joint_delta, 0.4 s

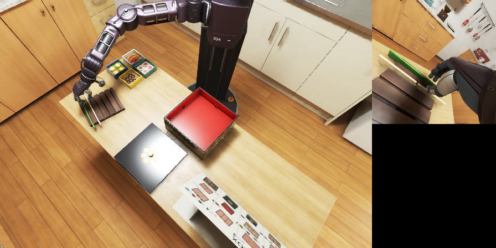R joints 100 69 -120 58 72 -42 49, 529 -604 77, 6 -6 -100, 70 -71 8, 17, tips 12 24 105, 20 54 105, 5 54 105, -8 34 56, -18 33 50. Torso joints 592. Base. Camera 976 -43 879, -46 -7 -89, -18 98 2

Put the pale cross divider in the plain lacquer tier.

R488497499497497510509499t500500500i500500500m500500500r500500500l500500500 B500500500
